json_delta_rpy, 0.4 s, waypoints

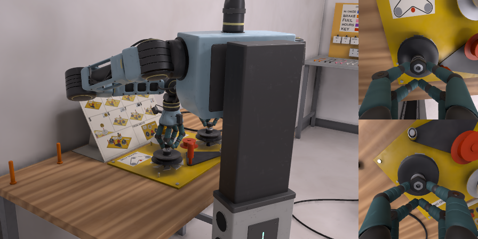R 456 -161 110, 0 0 -100, 9 100 0, 25, tips 18 -20 131, 19 21 131, -19 7 127, -19 -5 126. L 271 95 109, 1 0 -100, 39 -92 0, 25, tips 19 21 131, 19 -21 131, -19 -6 126, -19 6 126. Base. Camera -892 616 608, 86 -41 -30, -42 -91 2

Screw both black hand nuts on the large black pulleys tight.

{"right": {"position": {"x": -12.4, "y": -15.2, "z": -0.6}, "rotation": {"roll": -0.1, "pitch": 0.0, "yaw": -59.3}, "grip": 0.09, "thumb": {"thumb_x": 0.1, "thumb_y": 12.9, "thumb_z": -4.0}, "index": {"index_x": 0.0, "index_y": -18.0, "index_z": -7.0}, "middle": {"middle_x": 0.0, "middle_y": -2.8, "middle_z": -2.0}, "ring": {"ring_x": 0.0, "ring_y": 2.9, "ring_z": -1.1}}, "left": {"position": {"x": -0.2, "y": 18.3, "z": 0.6}, "rotation": {"roll": 0.4, "pitch": 0.2, "yaw": -59.4}, "grip": 0.09, "thumb": {"thumb_x": -0.4, "thumb_y": -16.0, "thumb_z": -5.9}, "index": {"index_x": 0.0, "index_y": 23.7, "index_z": -10.0}, "middle": {"middle_x": 0.0, "middle_y": 5.9, "middle_z": -2.8}, "ring": {"ring_x": 0.0, "ring_y": -5.9, "ring_z": -2.8}}, "base": {"forward": -0.1, "left": -0.2, "turn_left": 0.0}}
